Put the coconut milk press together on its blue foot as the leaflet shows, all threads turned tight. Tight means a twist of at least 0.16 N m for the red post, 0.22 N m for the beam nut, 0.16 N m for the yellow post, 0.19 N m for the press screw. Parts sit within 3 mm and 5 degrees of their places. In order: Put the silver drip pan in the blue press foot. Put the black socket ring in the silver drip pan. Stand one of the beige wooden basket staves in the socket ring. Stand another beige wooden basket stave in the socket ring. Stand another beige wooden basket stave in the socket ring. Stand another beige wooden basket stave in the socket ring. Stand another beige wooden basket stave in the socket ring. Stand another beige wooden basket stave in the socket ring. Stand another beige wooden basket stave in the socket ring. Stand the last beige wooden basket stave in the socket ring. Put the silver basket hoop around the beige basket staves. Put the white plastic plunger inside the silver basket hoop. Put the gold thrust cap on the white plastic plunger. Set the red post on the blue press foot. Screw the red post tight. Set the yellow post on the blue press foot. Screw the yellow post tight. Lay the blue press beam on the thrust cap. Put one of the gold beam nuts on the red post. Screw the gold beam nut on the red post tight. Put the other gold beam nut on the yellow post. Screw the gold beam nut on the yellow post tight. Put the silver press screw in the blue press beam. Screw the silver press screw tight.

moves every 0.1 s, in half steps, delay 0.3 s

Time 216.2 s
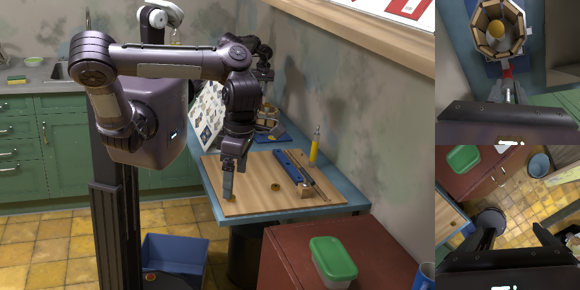C527 R516628448500600500470500405110e440559450 L563676729500600500401500515025e517600662

L496498496500614500500
L496498496500588500500
L496498496500542500500
hold
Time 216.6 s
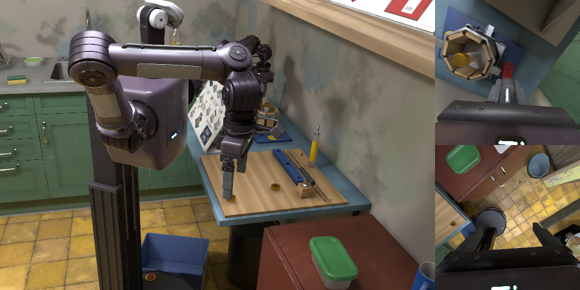C527 R516628448500600500470500405110e440559450 L563676729500600500449500586025e514609666

hold
L496498496500498500511
hold
hold
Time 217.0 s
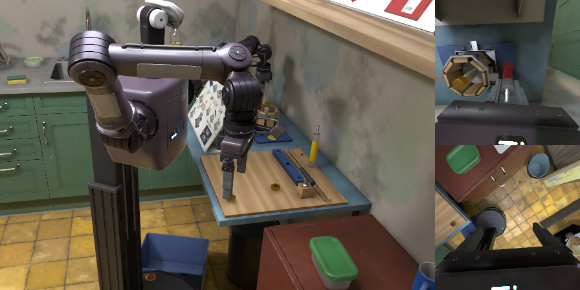C527 R516628448500600500470500405110e440559450 L563676729500600500488500599025e513611667

hold
hold
hold
L499498499500490497500
L499498499500452497500
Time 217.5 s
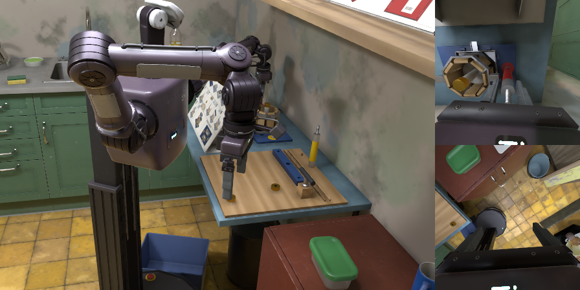C527 R516628448500600500470500405110e440559450 L562676729499600500488500599036e513611667

L497498497500410500500
L497496497500392500500
L497496497500390500500
L496498496500390500500
